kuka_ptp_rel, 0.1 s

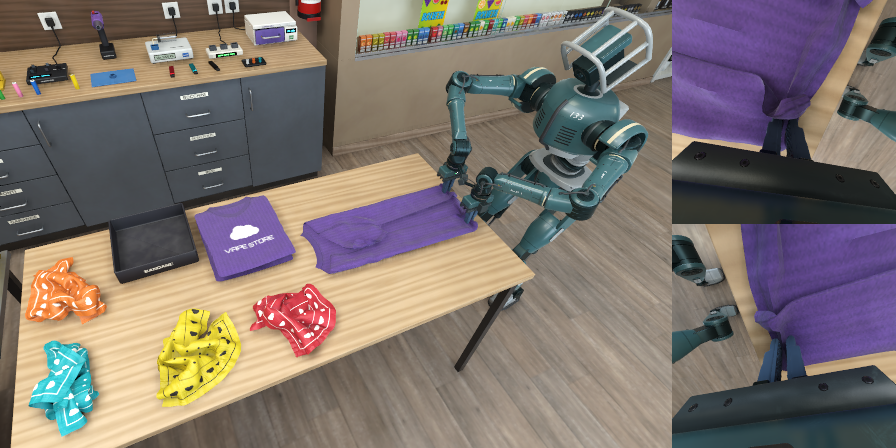R joints 94 22 -115 89 -86 67 -25, 476 -88 17, 0 -1 -100, 100 1 0, 9. L joints 76 25 -89 85 78 -83 -29, 495 92 17, 1 -1 -100, -100 -1 -1, 8. Torso joints 354. Base. Camera 1484 859 1102, -33 -62 -72, -91 42 6

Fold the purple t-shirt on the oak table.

R: GRIP(7.1)
L: PTP_REL {A1 0.00, A2 -0.07, A3 0.02, A4 -0.19, A5 0.02, A6 0.01, A7 -0.13}
L: GRIP(5.5)
